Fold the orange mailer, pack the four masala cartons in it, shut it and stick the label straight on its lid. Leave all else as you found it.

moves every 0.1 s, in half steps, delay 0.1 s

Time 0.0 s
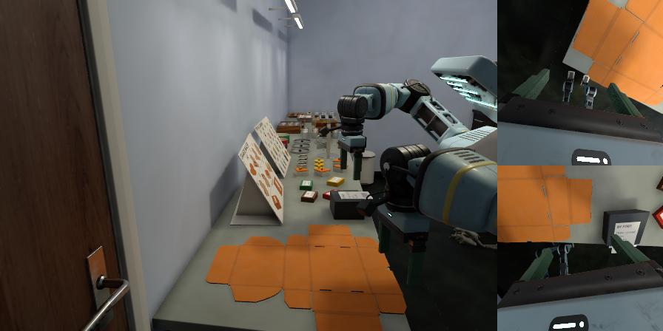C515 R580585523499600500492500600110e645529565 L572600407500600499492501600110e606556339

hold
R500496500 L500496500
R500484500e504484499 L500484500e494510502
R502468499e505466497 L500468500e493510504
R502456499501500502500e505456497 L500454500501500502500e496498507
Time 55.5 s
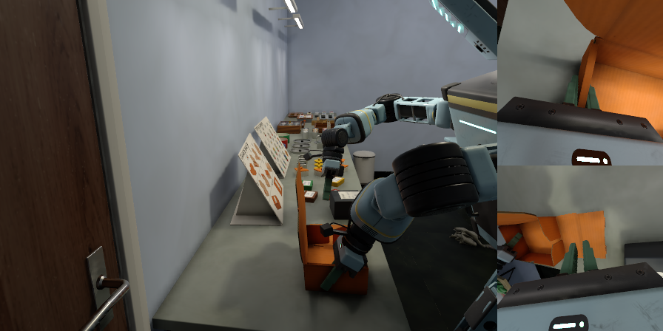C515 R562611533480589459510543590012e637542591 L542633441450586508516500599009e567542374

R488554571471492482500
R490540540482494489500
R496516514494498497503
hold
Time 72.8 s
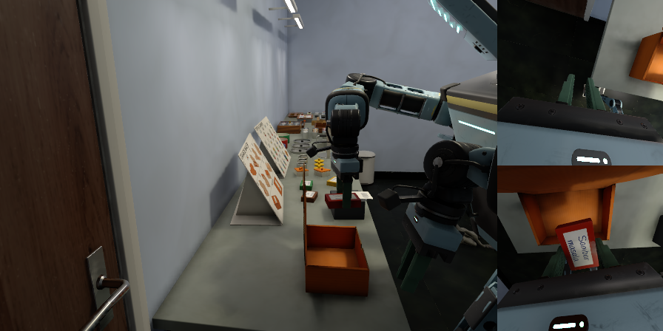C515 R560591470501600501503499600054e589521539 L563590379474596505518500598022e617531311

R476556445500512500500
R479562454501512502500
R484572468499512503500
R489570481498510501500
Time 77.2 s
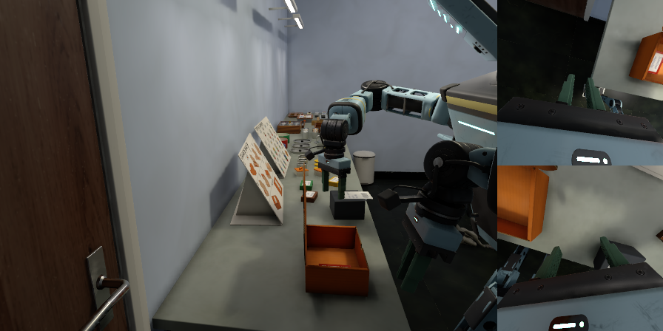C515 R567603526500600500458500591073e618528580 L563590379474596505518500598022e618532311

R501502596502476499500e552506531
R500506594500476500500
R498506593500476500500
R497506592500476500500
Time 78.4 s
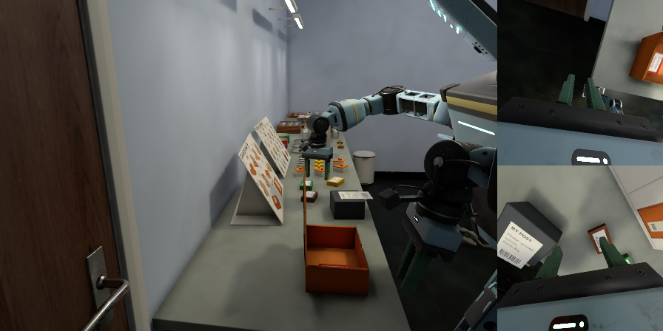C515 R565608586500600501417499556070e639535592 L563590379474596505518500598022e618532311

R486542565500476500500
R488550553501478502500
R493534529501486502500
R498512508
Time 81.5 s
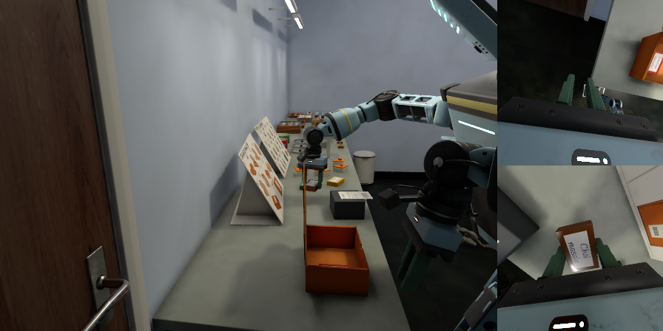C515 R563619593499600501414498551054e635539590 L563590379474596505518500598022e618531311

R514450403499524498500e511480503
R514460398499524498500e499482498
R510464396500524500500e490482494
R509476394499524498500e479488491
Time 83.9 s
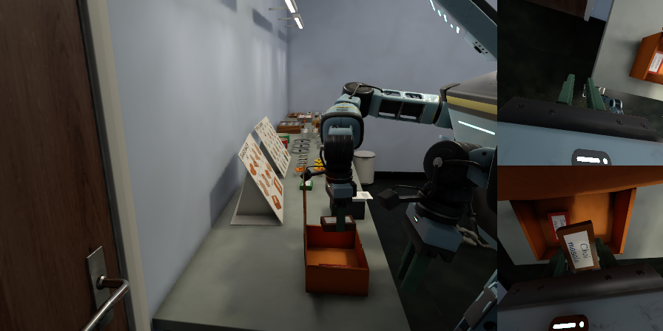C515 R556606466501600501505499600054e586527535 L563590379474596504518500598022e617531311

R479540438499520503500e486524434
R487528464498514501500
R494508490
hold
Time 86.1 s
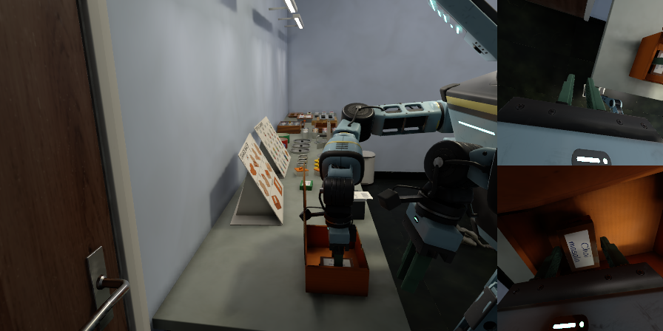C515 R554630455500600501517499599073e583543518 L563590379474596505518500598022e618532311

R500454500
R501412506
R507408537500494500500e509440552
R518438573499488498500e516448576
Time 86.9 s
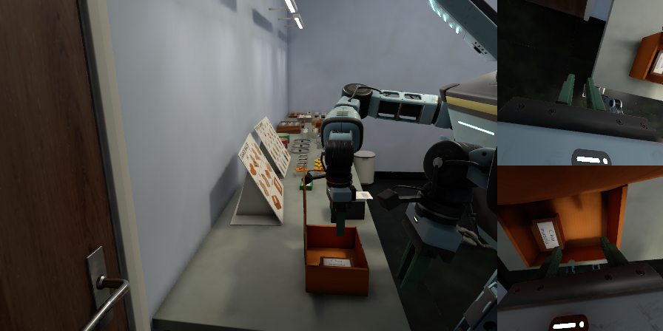C515 R559609477500600500505500600073e588529540 L563590379474596505518500598022e618532311

R527488604501486497500e550482589
R524490604500486500500e555488586
R524494604500484500500e561494583
R527494604502484499500
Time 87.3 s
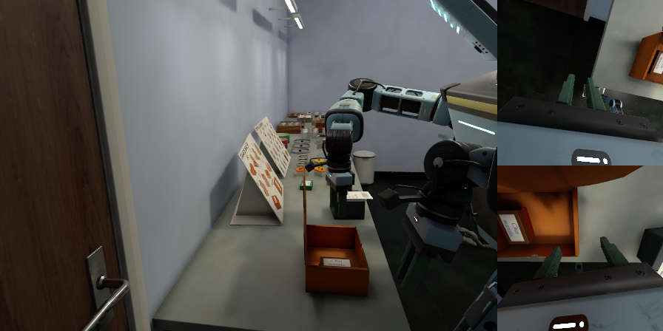C515 R564607499500600500494500600073e599525560 L563590379474596505518500598022e618531311

R526492603502486499500
R527496600502486499500
R525496601500484500500
R524498599500484500500e578508557
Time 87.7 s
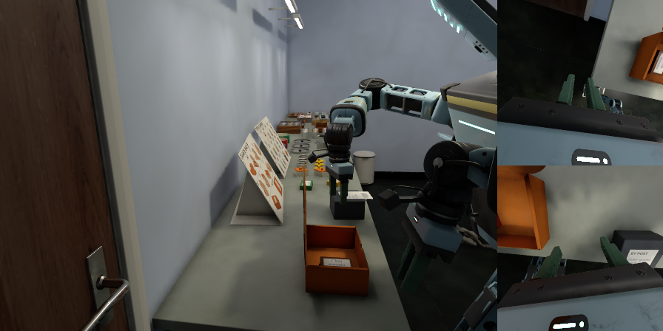C515 R570606522500600501483499598073e614526577 L563590379474596505518500598022e618531311

R524498599500486500500e578504548
R523498597500486500500
R523498597502484499500
R525500596502484499500
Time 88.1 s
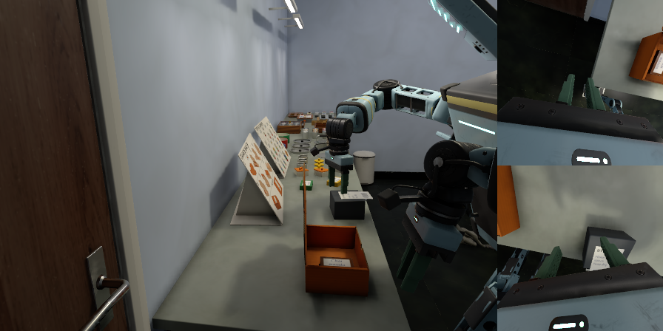C515 R575605543500600500471500596073e632528588 L563590379474596505518500598022e618531311

R522500596500484500500
R522502596500484500500
R522502596500486500500
R524502595502486499500
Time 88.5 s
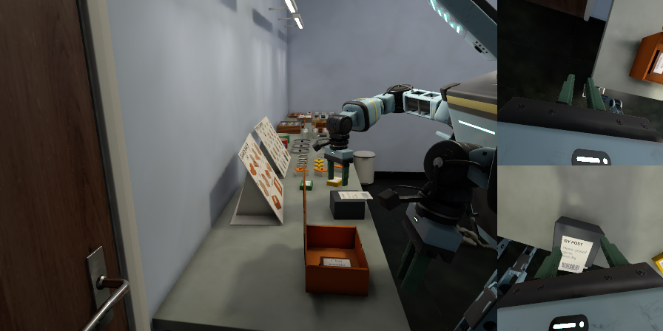C515 R581605564500600500460500592073e648533594 L563590379474596505518500598022e618531311

R523502593502484499500
R522504591500484500500
R522504591500484500500
R522506591500484500500
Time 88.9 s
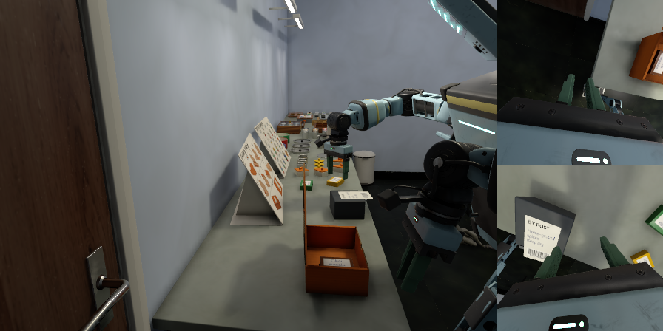C515 R586606584500600500450500587073e660538596 L563590379474596505518500598022e618531311

R522506591502484499500
R521506589502486499500
R520506588501486502500
R522508588501484502497
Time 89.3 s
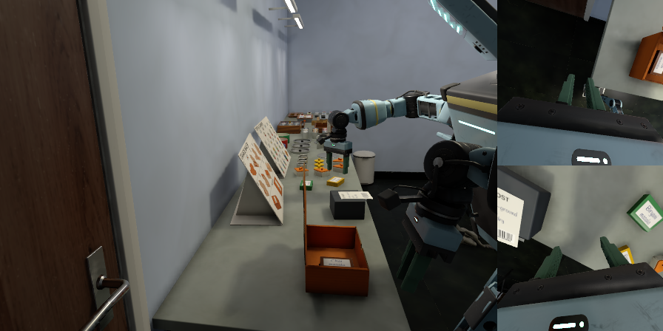C515 R590607604500600501441500581073e666540596 L563590379474596505518500598022e618531311

R521510587500484500500
R520510585500484500500
R519512583502484499500
R519514583502484499500
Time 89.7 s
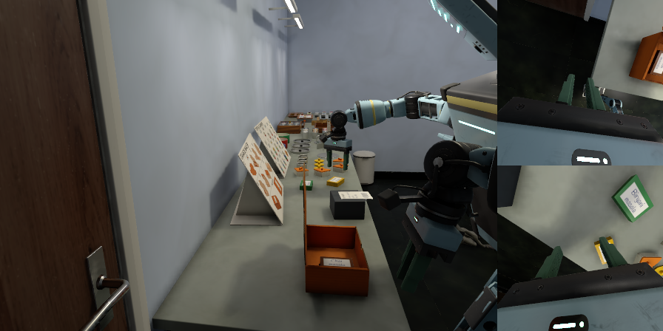C515 R595609622500600500432500573070e667541596 L563590379474596505518500598022e618531311

R519518583501484502500
R519522579501486502500
R516532574500486500500
R515540563502486499500
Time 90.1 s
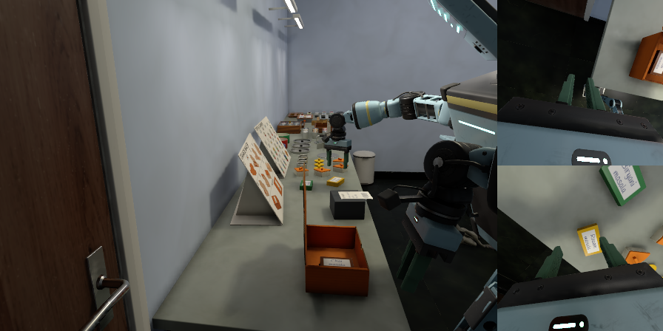C515 R600614640500600500424500565070e662541596 L563590379474596505518500598022e618531311

R509528536503490501500
hold
hold
hold
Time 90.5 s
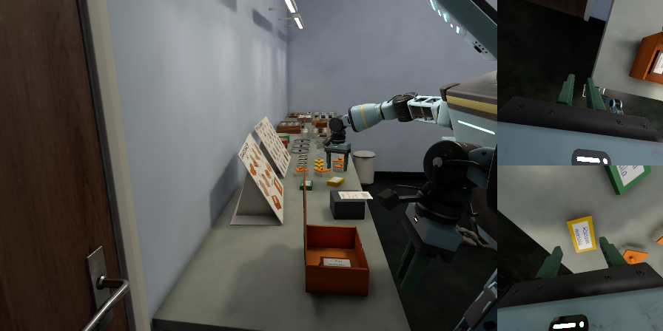C515 R601618646499600501420499560070e656542596 L563590379474596505518500598022e618531311

R496540509499500498496
R494578517
R496586514500498500496
R499568507e464530488
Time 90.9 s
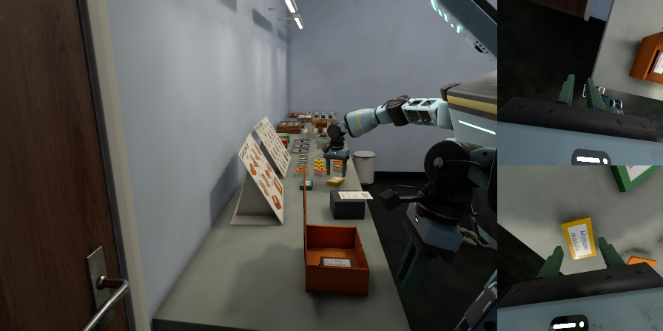C515 R601629648500600500420500560062e650545594 L563590379474596505518500598022e618531311

R503538501501500502496
R500510500
R500500500500500500496
hold
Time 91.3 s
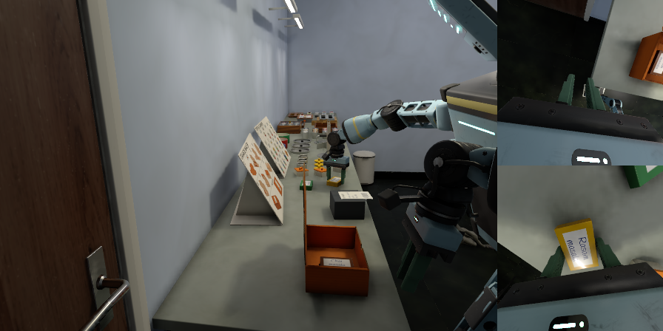C515 R601636649499600501420499560055e645550593 L563590379474596505518500598022e618532311

R500500500500500500496
hold
hold
R495464480500506500506
R489430460500512500500
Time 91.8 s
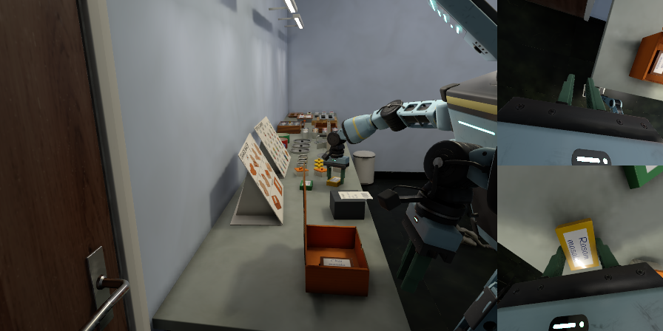C515 R601635648500600501420499560054e645550593 L563590379474596505518500598022e618532311

R486420439500516500500
R482434419499516498500
R475446404499516498500
R474458397499518498500
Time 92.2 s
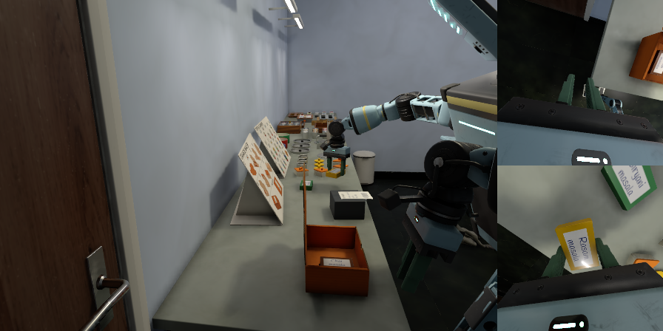C515 R597620634500600501427499569054e659542596 L563590379474596505518500598022e618532311

R475464395500518500500
R475470395498518501500
R475476395497518499500
R473480396499516498500
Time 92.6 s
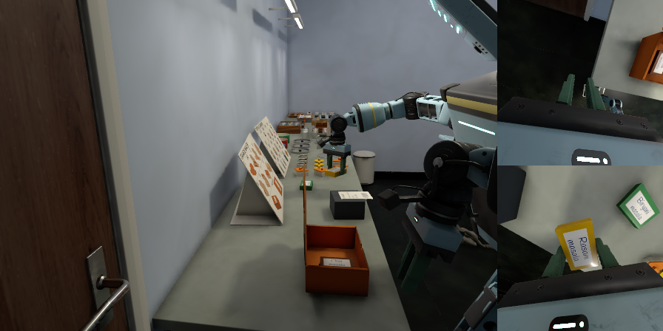C515 R591612612499600502437498578054e666541596 L563590379474596505518500598022e618532311

R473482396499516498500
R474484397498518501500e473486501
R476486396498518501500
R475486399500518500500
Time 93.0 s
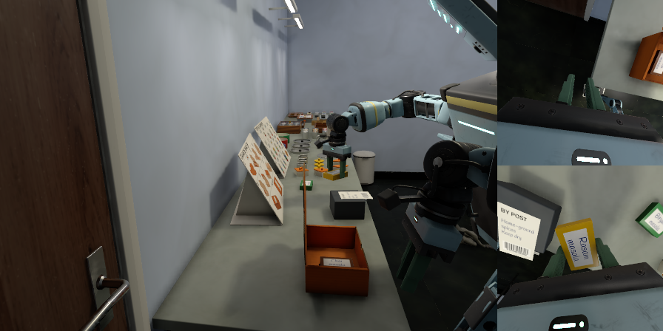C515 R585608589500600501448499585054e662539596 L563590379474596505518500598022e618531311

R477490398499518498500
R473490400499518498500
R473492400498518501500
R476494401498518501500e436480484
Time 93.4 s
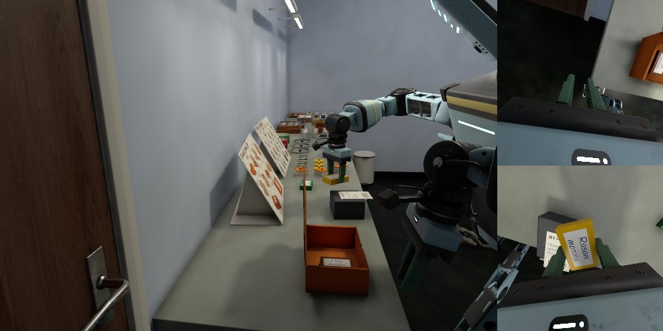C515 R580606567501600501460499591054e652536595 L563590379474596504518500598022e617531311

R478494404500516500500
R476494405500516500500
R475498404500518500500
R476498405500518500500
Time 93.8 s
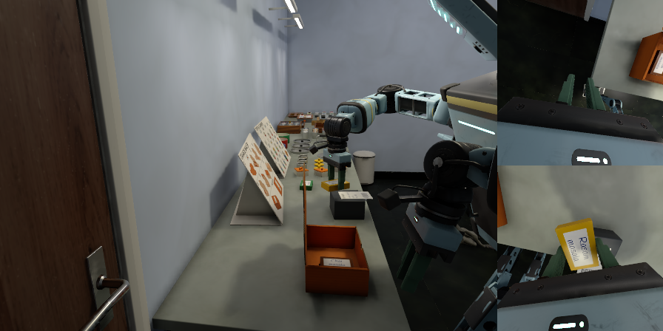C515 R575605546500600501471499596054e637533591 L563590379474596504518500598022e618531311

R476498405500518500500e425484460
R477498407498518501500e430484457
R477500410498516501500e428492449
R477502410500516500500e430494445
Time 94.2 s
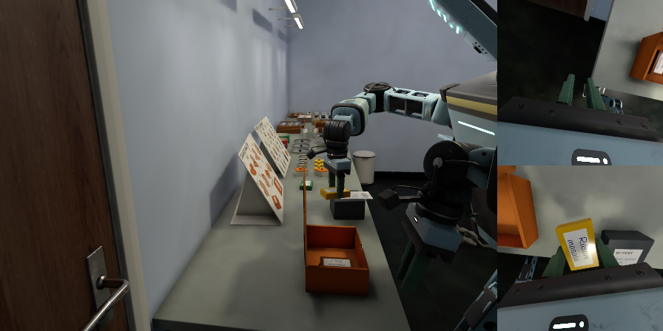C515 R570605526500600501484499599054e621530582 L563590379474596505518500598022e617532311

R477504410500518500500e433494442
R477502410498518501500
R479508411500518500500
R479506413500516500500
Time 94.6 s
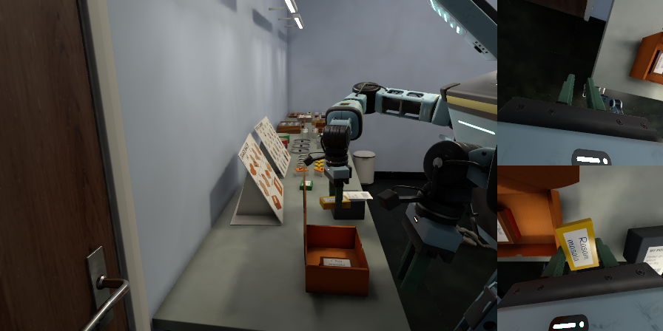C515 R564606506501600501497499600054e606529570 L563590379474596504518500598022e617531311

R479510413500516500500
R477512414498518501500e452504428
R480520420499518503500
R481530426501516502500
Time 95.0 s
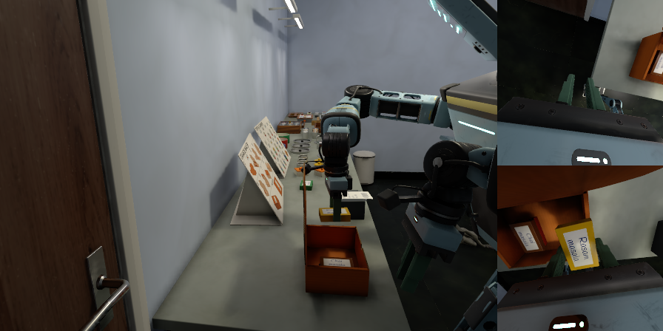C515 R559608487501600500511499599054e594531554 L563590379474596504518500598022e617531311

R489526451500512500500
R495512480
R499500498
hold
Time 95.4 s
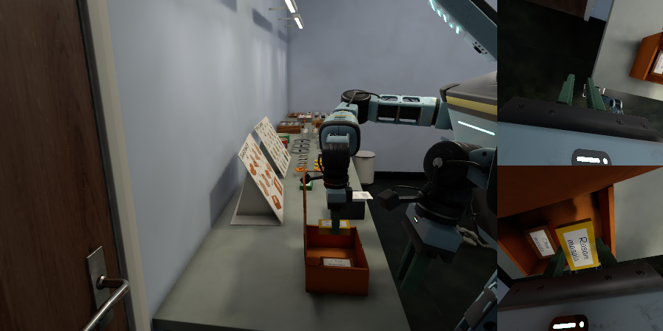C515 R557612479501600501518499598054e589534544 L563590379474596505518500598022e618532311

hold
hold
R500542500
R501580502e494542490
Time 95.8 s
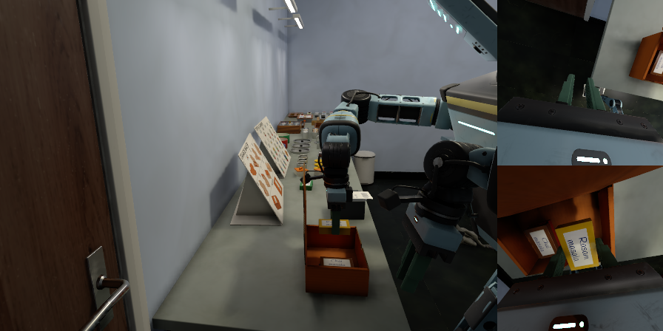C515 R557613479500600500517499598054e589534545 L563590379474596505518500598022e618532311

R504590502e495546487
R501572502e497538490
R502558499
R503546501500498500519
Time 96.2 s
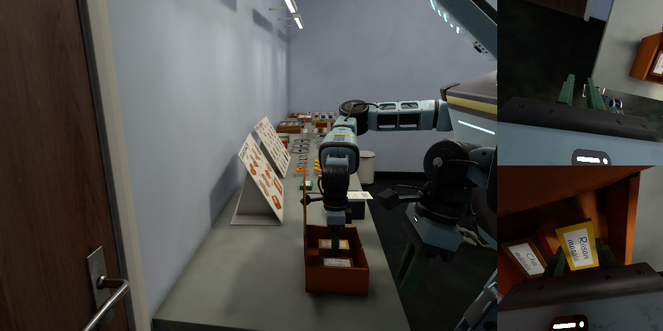C515 R558631479501600501517499598054e588543542 L563590379474596505518500598022e618531311

R500522500
hold
R500500500
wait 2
R500466500
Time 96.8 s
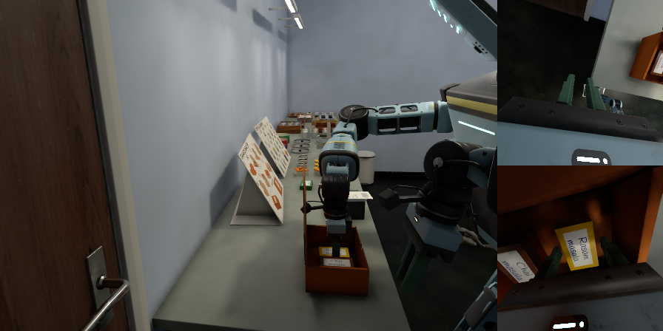C515 R558635479501600501517499599073e588547541 L563590379474596505518500598022e618532311

R500432500
R498418501e505448513
R503422505500502500500e506448515
R509422532504512502500
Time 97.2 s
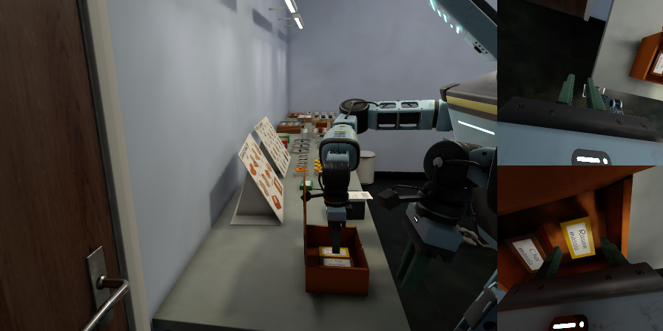C515 R558624479501600501517499599073e588540543 L563590379474596505518500598022e618531311

R519432563507522505500
R524444587508528507500
R527464600509530504500
R525478605509528504500e552476572
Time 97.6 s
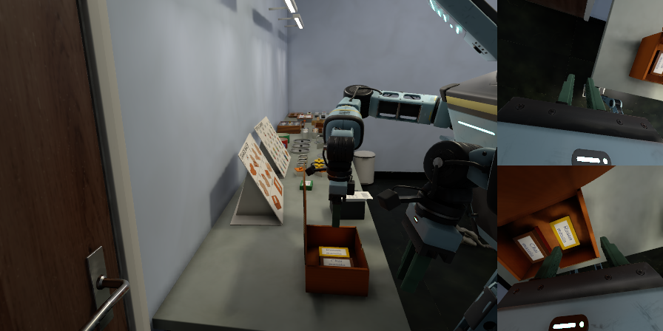C515 R561609491497600505530496595073e594530554 L563590379474596505518500598022e618532311

R521484606509528504500e556476567
R518488605509528504500
R515490604510528506500
R514494607510528506500
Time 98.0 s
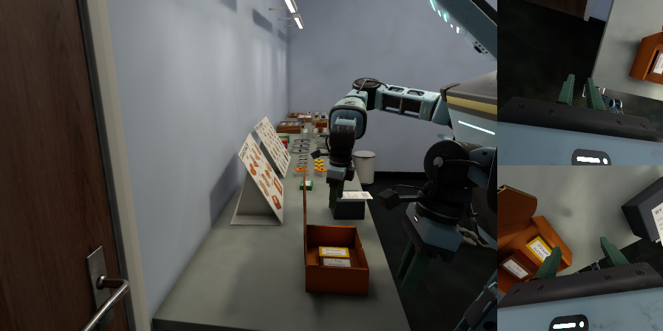C515 R566604513496599512550492586073e606525570 L563590379474596505518500598022e618531311

R511492604510528506500e561498551
R508496603509530504500e556500542
R505496603510530506500e557504539
R504498601510528506500e554508534
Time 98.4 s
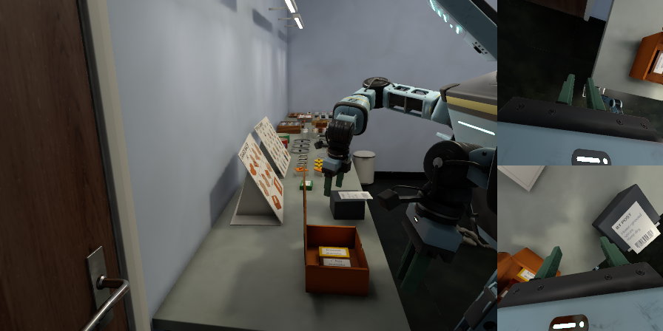C515 R569603536495598519568489573073e620526581 L563590379474596505518500598022e618532311

R502500600510528506500e548508528
R499502599509528504500e543508524
R496502599508528507500e539510520
R495502597508528507500e539518520
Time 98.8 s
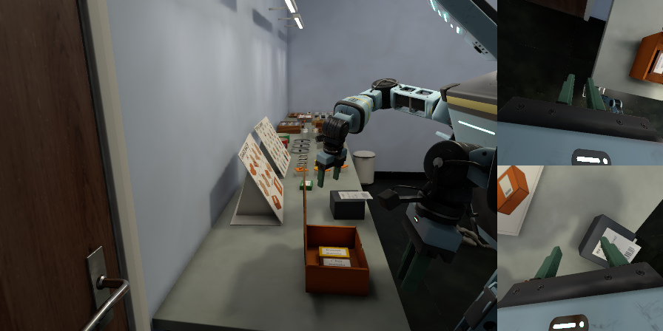C515 R570603558496596527582488556073e631528587 L563590379474596505518500598022e618531311

R497506596510528506500e529526516
R492504596510528506500
R491506594510528506500
R489508594510528506500
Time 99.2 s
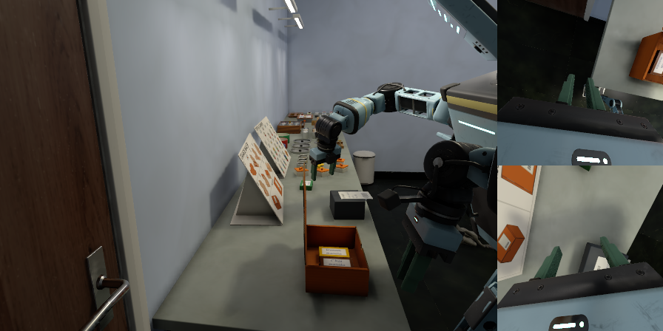C515 R569604579498594534592489536073e637532591 L563590379474596505518500598022e618531311

R488510592510528506497
R487512590508528507497
R486514588508528507500e485502494
R485516587510528506500
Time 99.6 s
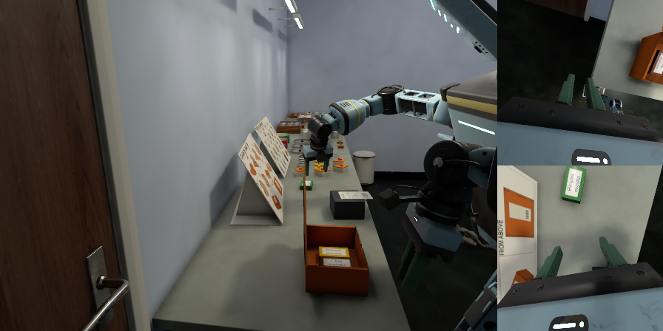C515 R566606600502592539598491515070e638534591 L563590379474596505518500598022e618531311

R481518584510528506500
R481526580510528506500
R480530578510528506500
R480546566508528507500
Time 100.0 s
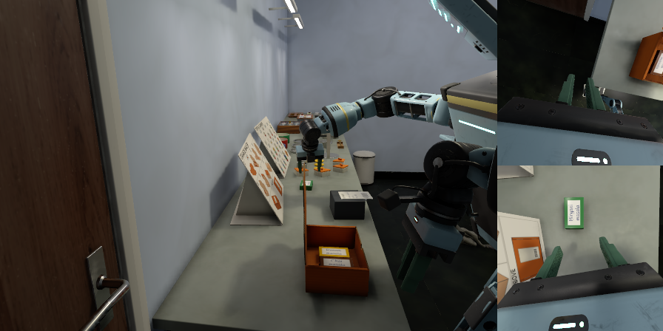C515 R563610618508589545600495493070e631536589 L563590379474596505518500598022e618531311

R484554548508526507500
R491538526507516505500
hold
R498500501
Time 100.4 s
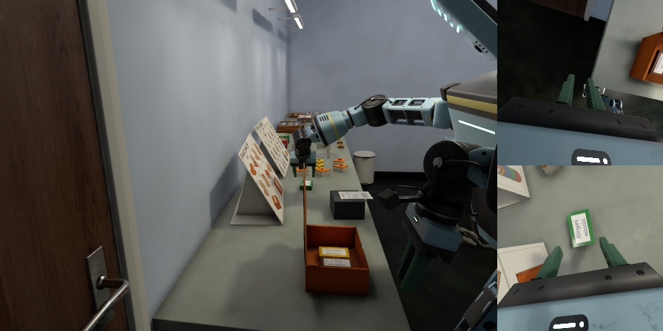C515 R560620629513587548597499475070e622543584 L563590379474596505518500598022e618531311

hold
hold
R513534515499500498496e497512499
R526566534e497530495
